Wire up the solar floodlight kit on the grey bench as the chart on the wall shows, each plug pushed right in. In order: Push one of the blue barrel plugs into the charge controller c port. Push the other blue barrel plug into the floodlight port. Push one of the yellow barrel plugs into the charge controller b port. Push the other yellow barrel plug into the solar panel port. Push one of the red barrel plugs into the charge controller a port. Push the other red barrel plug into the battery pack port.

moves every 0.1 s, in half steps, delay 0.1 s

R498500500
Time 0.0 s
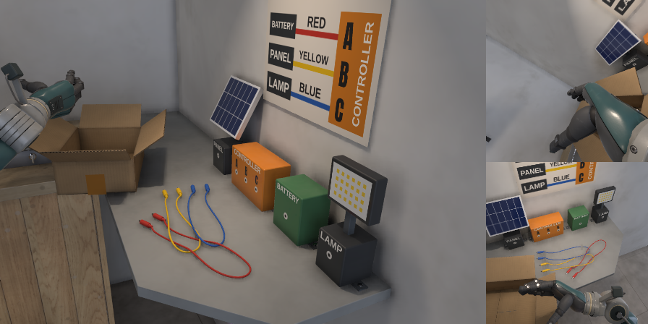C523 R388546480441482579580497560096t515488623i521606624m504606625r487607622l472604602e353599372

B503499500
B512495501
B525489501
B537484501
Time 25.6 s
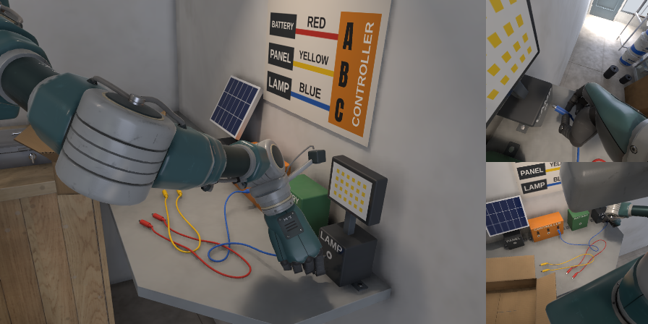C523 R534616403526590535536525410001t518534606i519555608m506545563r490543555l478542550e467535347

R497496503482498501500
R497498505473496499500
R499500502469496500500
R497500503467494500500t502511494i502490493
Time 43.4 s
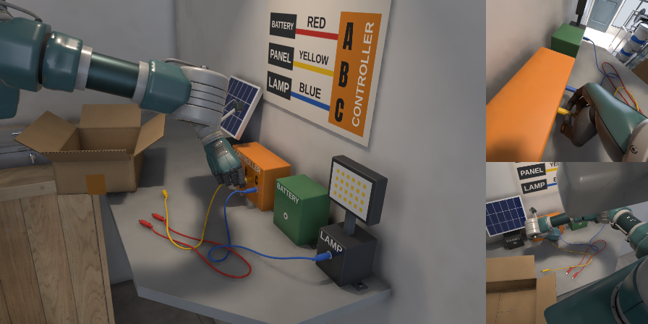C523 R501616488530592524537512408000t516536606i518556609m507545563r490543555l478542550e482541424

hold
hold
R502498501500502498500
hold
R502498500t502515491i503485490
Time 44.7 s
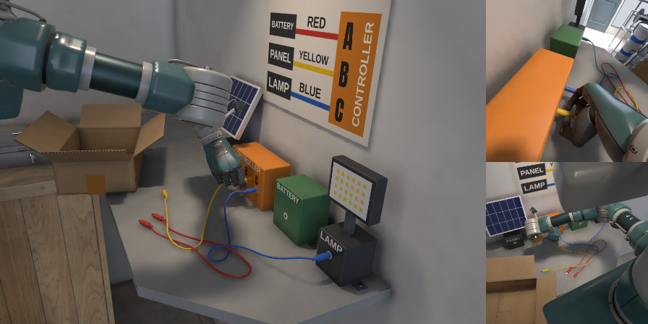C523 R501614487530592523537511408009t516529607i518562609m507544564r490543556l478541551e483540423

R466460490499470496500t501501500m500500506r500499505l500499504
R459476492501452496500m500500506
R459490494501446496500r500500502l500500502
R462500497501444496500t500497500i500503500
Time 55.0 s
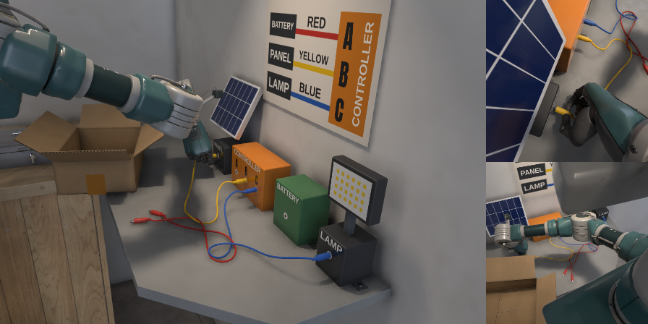C523 R478615532515582556531549419000t518535606i519555608m507545562r489543556l478542551e466553446

R502500500
R504502499
R506502499
R506502499
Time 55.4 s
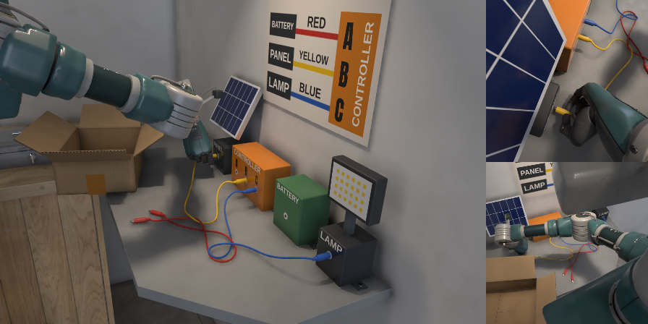C523 R478616532514582556531550419000t517535606i519555608m507545562r489543556l478542551e466553446

R508502498
R508500500
R510500499
R513500501
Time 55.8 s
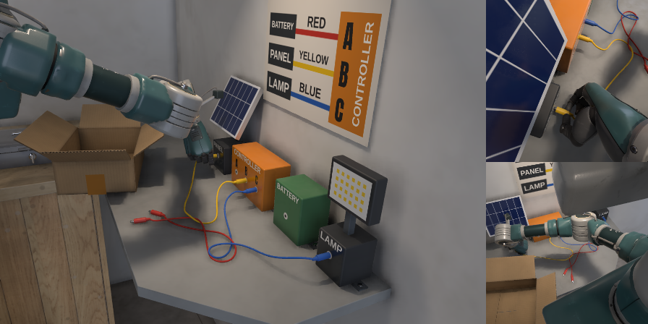C523 R478616532514582556532549419000t517535606i519555608m507545562r489543556l478542551e466553446

R513500501
R515498502
R515498502
R517500504
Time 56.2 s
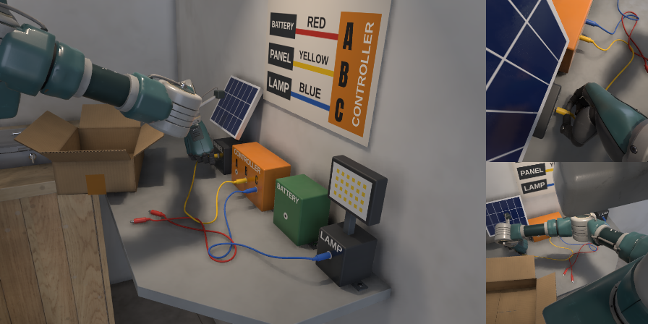C523 R479616532514582555532549419000t516535606i519556608m507545562r489543556l478542551e466552446

R519500503
R519500503
hold
hold
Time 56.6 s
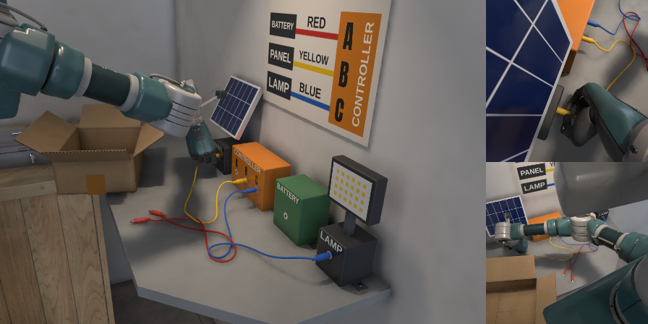C523 R480616532514582556532550419000t516536606i519556608m507545562r489543556l478542551e466552447

R510498499t506516491i504484489
R506498499t502506498i501494497
Rt500499500i500501500
R503500497
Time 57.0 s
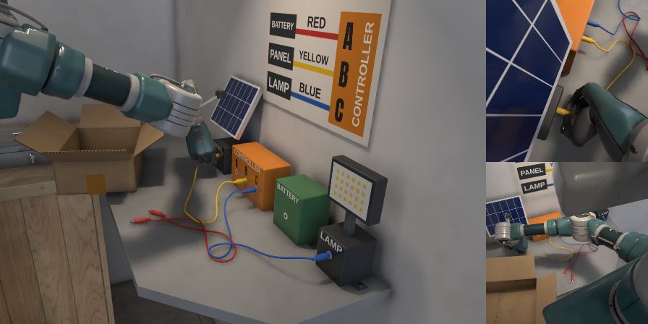C523 R480616532515582556531549419001t515535606i518556609m507545562r489543556l478542551e466552446

R501500498t501498500i500502500
R499496494498502500500t501497501i500503500
R496478483498506500500t501494500i499507500m500499502r500499501l500499501
R490460470498510500500t501493500i499507499m500499506r500500503l500500503
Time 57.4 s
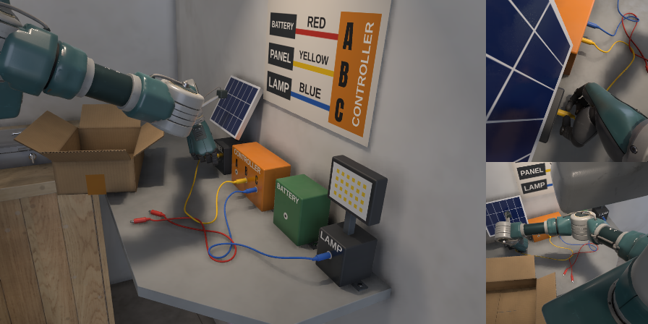C523 R481614531516582555529549418006t516531607i518560609m507545563r490543556l478542551e468552445

R490460459496528499500t501496500m500498507r500499504l500499504
R493474456492546500500t501501500m500499507r501497505l501497504
R492488463488554501500m499500506r501497504l501498505e492494517
R494498469488556501500t501500500i500502500r500498504e494478524
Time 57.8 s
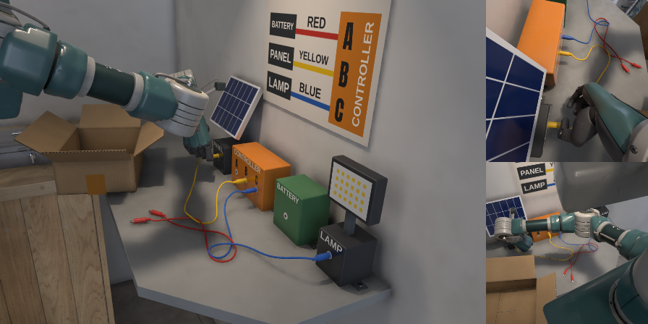C523 R480608522530585543504544410010t517529606i518565608m507543572r490540562l478539556e469550445

R496502470488556501500t500499500r500500502e498464525
R500504469488556501500r500500502l500500502e498464523
R500502469490556501500e493482520
R498502469490556502500r500501502e492490517
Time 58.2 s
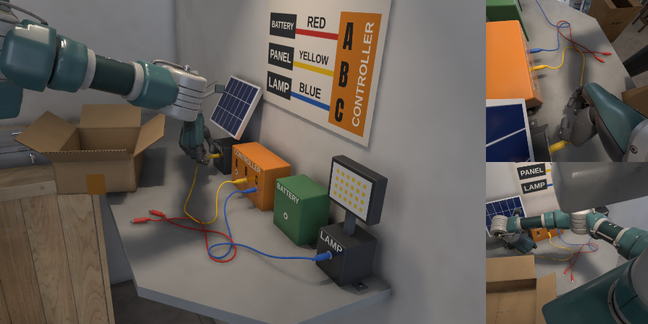C523 R481609514544588520467537413012t517528606i518567608m506543574r490539565l478539560e468544449

R498504469488556503500e490492517
R501502471488556501500
R500504469490556501500m500500501e494500508
R497504466490556502500e500496500
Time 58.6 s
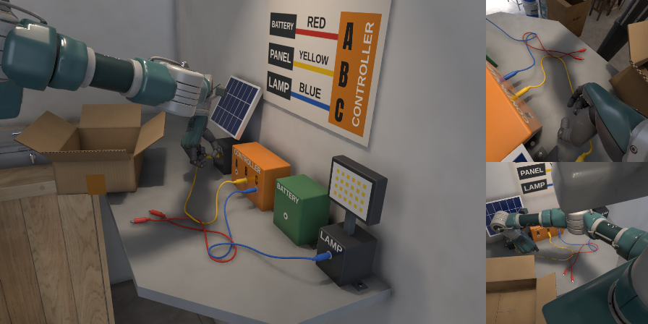C523 R481610507546589494433530432012t517528606i518567608m506543574r490540566l478539560e467544451

R492502463491556504500e506500492
R486504460493556506500e515500480
R480504456494556508500e522508463
R475502453496556509500e530508449
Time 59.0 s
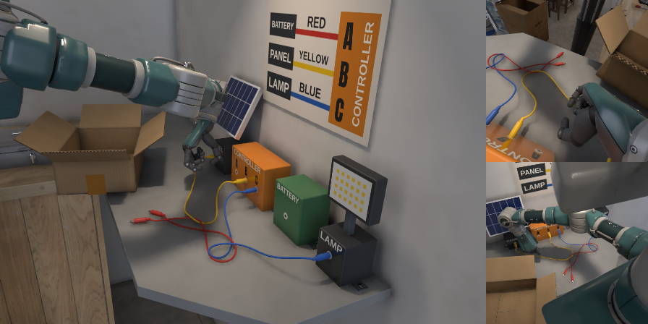C523 R478610497535589471410524464012t517528606i518567608m506543574r490540566l478539560e470544447

R466504449499556511500e537510435
R463502445499556511500e537514420
R460502442499556513500e532522409
R460504442499556513500
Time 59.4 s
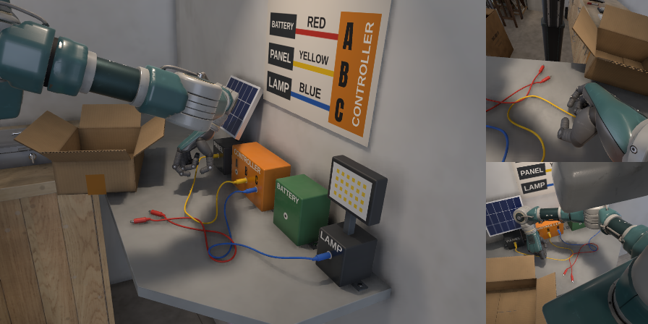C523 R470611485513591460401516504013t517528606i518567608m506543574r490540566l478539560e478547429

R460504442501556512500
R458504443501556512500
R458504443499556513500
R458506443499556513500
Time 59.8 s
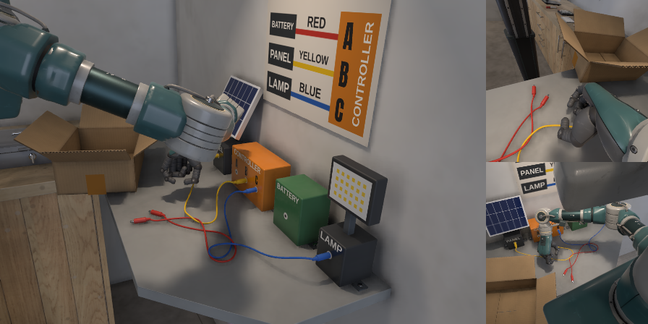C523 R461612473488591459411508544013t517528606i518567608m506543574r490540566l478539560e481552406

R458506443501556510500
R458508443501554510500
R461514446501548510500
R466522455501540510500
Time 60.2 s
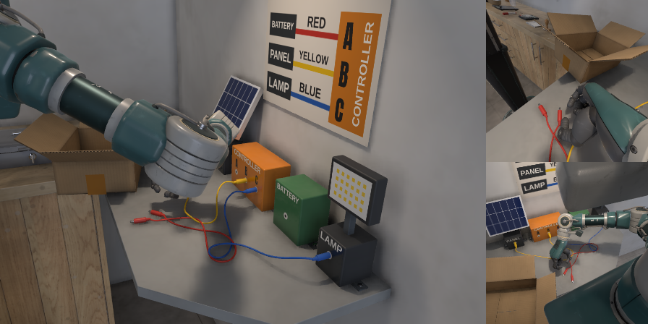C523 R452614460467589469435502576013t517528606i518567608m506543574r490540566l478539560e478554381

R474528472500526506500
R481530484499512502500
R490520494
hold
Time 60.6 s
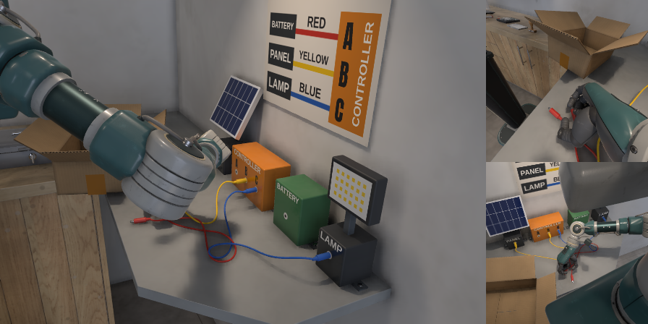C523 R447620456460588473444501583013t517528606i518567608m506543574r490540566l478539560e475556373

hold
hold
R491506496500502500500
R485514491
R483520490500502500500
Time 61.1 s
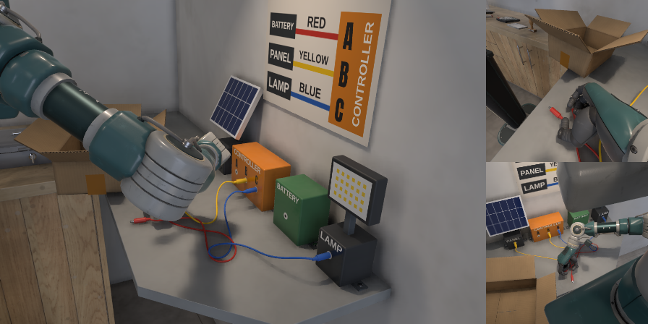C523 R447621456460588473445501584013t517528606i518567608m506543574r490540566l478539560e474556372

R483522490500502500500
R486522493500502500500
R491518496
R493516498
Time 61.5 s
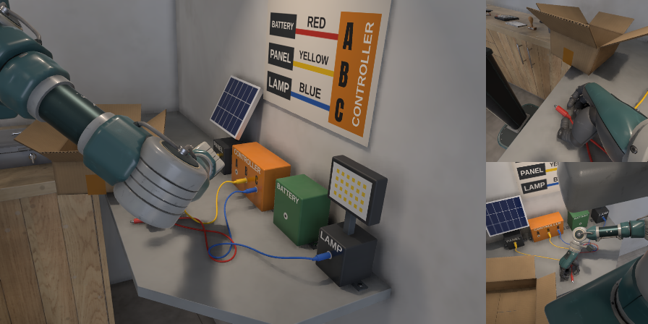C523 R444625454460588474446500584013t517528606i518567608m506543574r490540566l478539560e473558371

R495516497
hold
hold
hold
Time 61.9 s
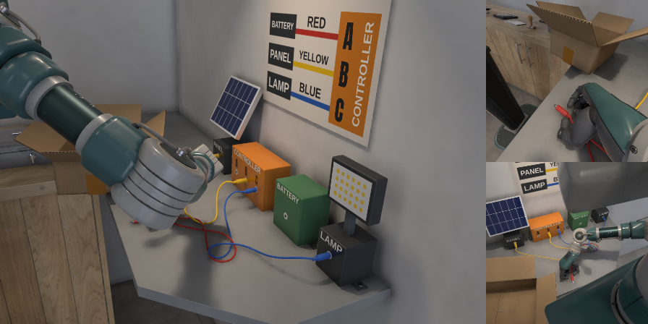C523 R444626454460588475446499584013t517528606i518567608m506543574r490540565l478539560e473558371

R495512495496500501500r500500502
R498504499502500493500r500500503
R499498502507500486500
R499494502508500483500
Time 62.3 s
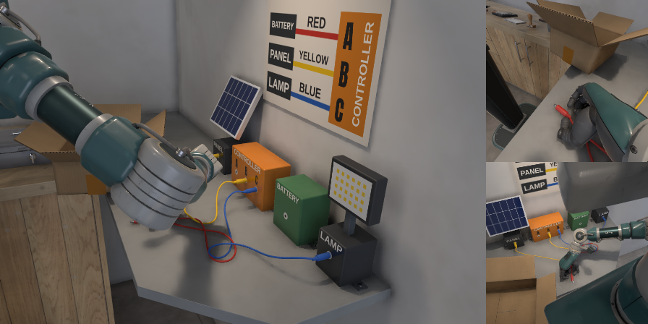C523 R444626454464591478446500584013t517528606i518567608m506543574r490540566l478539560e472557369

R497494503507500486500
R496498501504500491500r500500499
hold
hold
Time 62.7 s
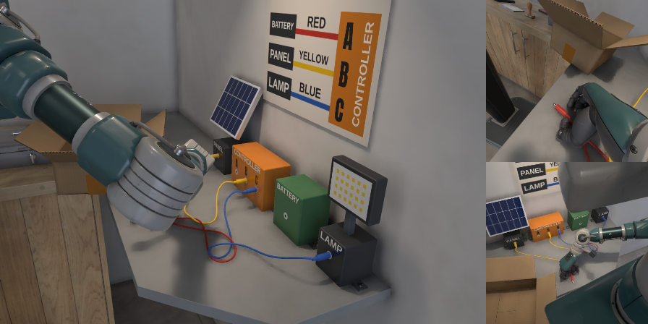C523 R445626455472594481446501584013t517528606i518567608m506543574r490540567l478539560e472556368

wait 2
R498502500
R498504500
R496504501
R496504501
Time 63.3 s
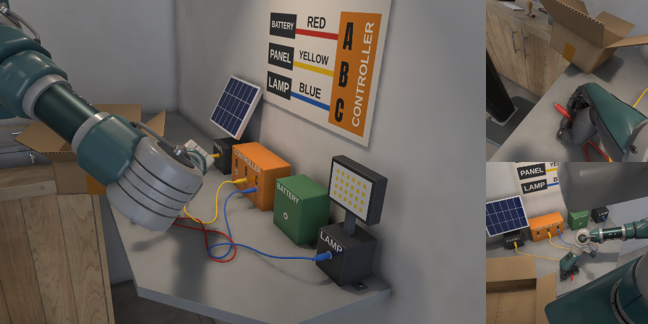C523 R445626455472594481446501584013t517527606i518567608m506543574r490540566l478539560e472556368

R498506500
R498506500
R498500500
hold
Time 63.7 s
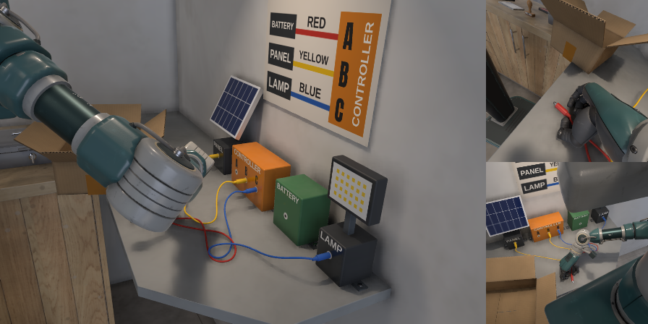C523 R445627455472594482446501584013t517527606i518567608m506543574r490540566l478539560e472557368

hold
hold
hold
hold
R496500501m501501500
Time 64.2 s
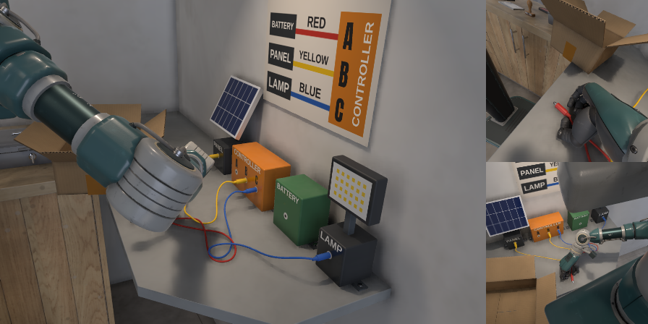C523 R445627455472594481446501584013t517528606i518567608m506543574r490540566l478539560e472557368

R494498500t500499500
R493496496
R492496494
R490500494m499500500
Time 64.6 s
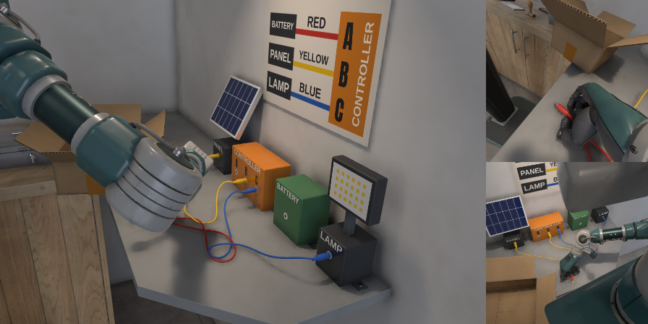C523 R444626454472594481446501584014t517527606i518567608m507544574r490540566l478539560e472556367

hold
R496504499t500503500i500497500
R498506500t500505500i500495500
hold
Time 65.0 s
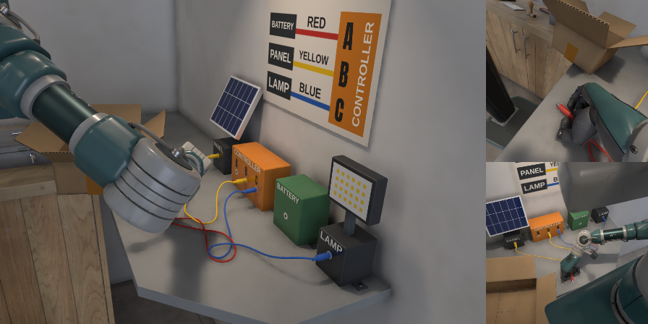C523 R443627454472594482446500584010t517529606i518565608m506544574r490540566l478539560e471556367

R498506499i500495500
Rt500502500i500495500
Ri500495500
Rt501502500i501495500
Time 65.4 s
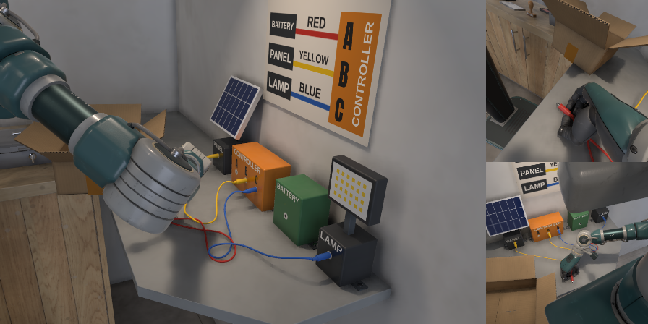C523 R443627454472594482446500584004t517532607i518559608m506544574r490540566l478539560e471556367

Rt500499499i500499499
Rt501507496i502493495m500500498r500500499l501500498
Rt502515492i503486491m500500497r500500497
R498504499t503520489i504482488m500500497l501500497
